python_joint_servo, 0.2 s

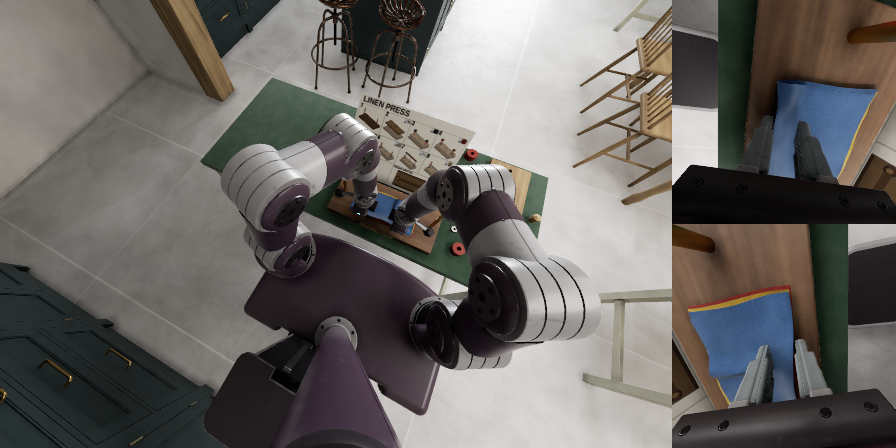R joints -28 19 73 75 -44 6 -19, 367 -44 63, 17 0 -99, -99 -1 -17, 28. L joints -19 11 84 72 -40 5 -31, 368 98 62, 18 0 -98, 98 2 18, 27. Torso joints 805. Base. Camera -8 26 855, 32 16 -93, 45 -89 0
right.servo_j([-0.493, 0.327, 1.278, 1.306, -0.771, 0.113, -0.329])
right.gripper.move(0.028)
left.servo_j([-0.326, 0.185, 1.463, 1.258, -0.694, 0.087, -0.542])
left.gripper.move(0.027)
torso.move(0.805)
base.move(0.000, 0.000, 0.000)

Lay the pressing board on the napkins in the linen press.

right.servo_j([-0.497, 0.272, 1.170, 1.461, -0.728, 0.119, -0.369])
right.gripper.move(0.037)
left.servo_j([-0.332, 0.096, 1.392, 1.401, -0.673, 0.100, -0.559])
left.gripper.move(0.037)
